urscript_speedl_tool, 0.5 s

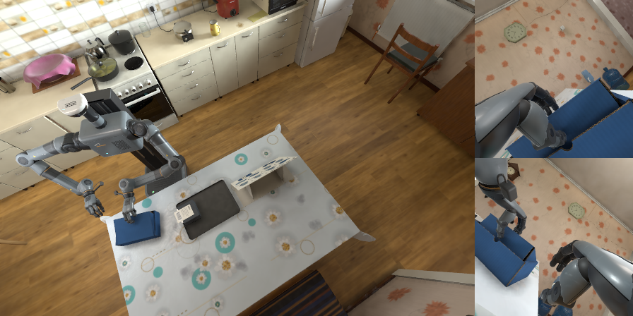R -983 1293 271, 39 68 -63, 35 -74 -58, 47, tips 17 15 124, 26 78 124, 6 78 125, -13 40 67. L -756 1288 232, 14 82 -56, -19 57 80, 42, tips 16 -16 124, 26 -74 125, 6 -74 124, -13 -42 59. Base. Camera 1403, -6 89 44, 100 7 0

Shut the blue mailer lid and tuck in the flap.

speedl(in_tool([0.000, 0.000, 0.000, 0.00, 0.00, 0.00]), a=5) # right
rq_move(131) # right
set_thumb([0.000, 0.000, 0.000]) # right
set_index([0.000, 0.000, 0.000]) # right
set_middle([0.000, 0.000, 0.000]) # right
set_ring([0.000, 0.000, 0.000]) # right
speedl(in_tool([-0.001, 0.000, -0.010, -0.28, 0.00, 0.00]), a=5) # left
rq_move(142) # left
set_thumb([0.000, 0.011, 0.001]) # left
set_index([0.000, -0.008, 0.001]) # left
set_middle([0.000, -0.005, 0.000]) # left
set_ring([0.000, 0.001, 0.000]) # left
set_base([0.000, 0.000, 0.000])
